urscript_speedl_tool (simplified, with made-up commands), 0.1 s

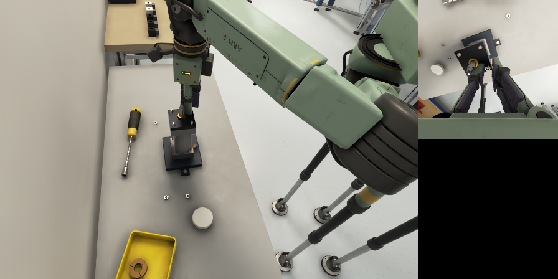R -15 418 440, 0 100 1, 12 -1 99, 15. Base. Camera 584, 6 78 62, 100 -8 0

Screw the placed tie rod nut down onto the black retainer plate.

speedl(in_tool([-0.004, -0.003, -0.002, -0.01, 0.02, -2.06]), a=5)
rq_move(222)
set_base([0.000, 0.000, 0.00])
